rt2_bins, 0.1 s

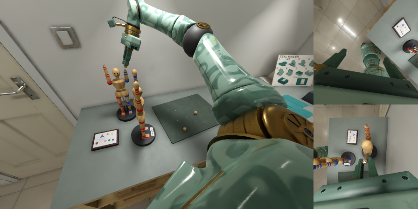R 613 -331 351, 10 40 -91, 97 -24 0, 14. L 418 200 380, 0 0 -100, 0 -100 0, 110. Base. Head -46 42. Camera 135 -60 552, 52 -53 -67, -72 -70 0

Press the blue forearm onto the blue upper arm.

0 129 128 125 128 128 128 255 128 128 128 128 128 128 0 128 128 128 128 128
